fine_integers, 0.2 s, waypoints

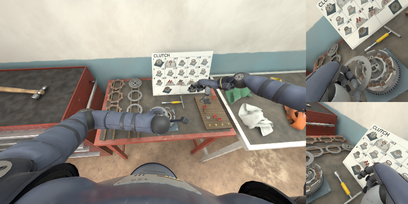R 555 -210 968, -14 33 -93, 72 68 14, 54, tips 15 0 124, 15 94 125, 6 44 74, -10 40 66, -21 39 60. L 393 -3 905, -1 1 -100, -98 -17 1, 2, tips 17 -34 106, 19 -58 109, 7 -43 70, -10 -41 62, -22 -39 56. Base. Camera 123 5 1475, 58 5 -82, 8 -100 0
55464,-20986,96804,-10897,-26385,-3788,5404,1519,5,12375,1527,9438,12516,619,4379,7414,-952,3997,6554,-2146,3925,5954,39324,-328,90536,24034,-20148,-226,194,1731,-3363,10621,1859,-5782,10861,656,-4333,6965,-960,-4069,6229,-2153,-3938,5633,0,0,0

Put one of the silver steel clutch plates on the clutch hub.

55405,-20917,96822,-10893,-26385,-3793,5305,1522,31,12370,1529,9434,12518,621,4313,7352,-954,3988,6552,-2077,3882,5956,40971,-4519,89320,23831,-20460,1,0,1808,-3631,10445,1896,-5250,10562,654,-4337,6981,-969,-4086,6148,-2128,-3937,5635,6,1,-3
